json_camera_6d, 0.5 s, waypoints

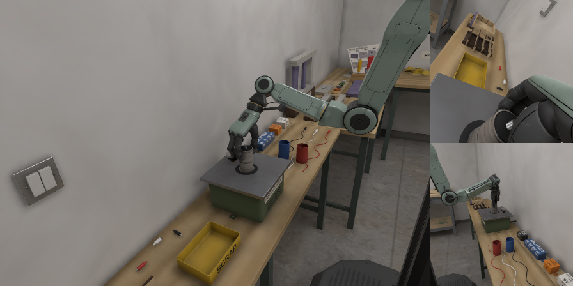R 119 39 1040, 10 89 44, -82 32 -47, 45, tips 19 24 148, 31 88 150, 8 88 149, -13 48 76. Camera 1507, -9 -89 -44
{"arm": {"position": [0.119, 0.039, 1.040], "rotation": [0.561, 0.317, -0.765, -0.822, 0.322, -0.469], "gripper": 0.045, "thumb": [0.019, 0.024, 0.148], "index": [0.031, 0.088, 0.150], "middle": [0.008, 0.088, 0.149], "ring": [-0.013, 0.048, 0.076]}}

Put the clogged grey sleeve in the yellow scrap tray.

{"arm": {"position": [0.116, 0.010, 1.025], "rotation": [0.572, 0.317, -0.756, -0.815, 0.326, -0.480], "gripper": 0.031, "thumb": [0.022, 0.051, 0.142], "index": [0.029, 0.073, 0.147], "middle": [0.007, 0.073, 0.145], "ring": [-0.013, 0.049, 0.071]}}
